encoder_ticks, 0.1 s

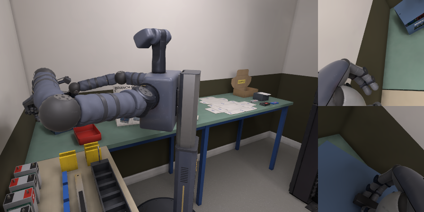R joints 92 13 -103 56 57 -70 83, 748 -133 103, 7 -3 -100, 87 -50 7, 11, tips 15 33 124, 24 59 125, 6 60 125, -10 43 56, -22 42 51. L joints 122 74 -107 118 86 -66 31, 500 301 240, 0 0 -100, -97 26 0, 19, tips 15 -29 124, 24 -64 125, 6 -64 125, -10 -40 66, -22 -39 59. Torso joints 694. Base. Camera -187 897 547, 24 -92 -31, -97 -26 1
3092,2196,873,2684,2702,1248,2992,11,15,33,124,24,59,125,6,60,125,-10,43,56,-22,42,51,3431,2893,834,3387,3022,1301,2396,19,15,-29,124,24,-64,125,6,-64,125,-10,-40,66,-22,-39,59,694,0,0,2048

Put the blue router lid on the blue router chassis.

3090,2200,873,2691,2699,1251,2991,0,17,49,119,22,50,123,6,53,123,-10,43,56,-21,42,51,3432,2894,834,3388,3022,1301,2397,19,15,-29,124,24,-64,125,6,-64,126,-10,-41,65,-22,-40,59,694,0,0,2048
